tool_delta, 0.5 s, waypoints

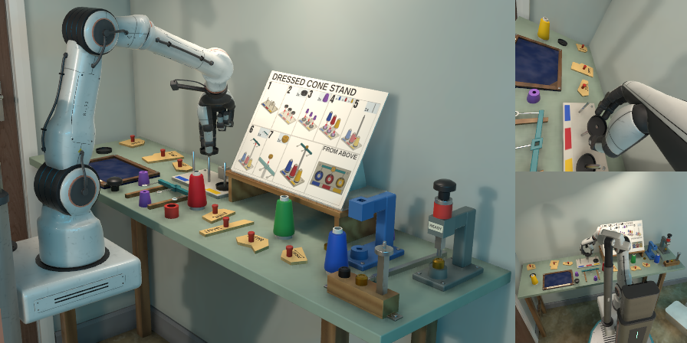R -144 566 2085, -1 100 0, -7 0 100, 49, tips 21 31 177, 34 101 178, 9 101 178, -14 61 79, -31 60 72. Base. Camera 1490, 0 30 96, 100 0 0

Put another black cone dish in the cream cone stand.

R500497511500500500485t500510498i499495499m500495499r500500500l501500500 B500500500
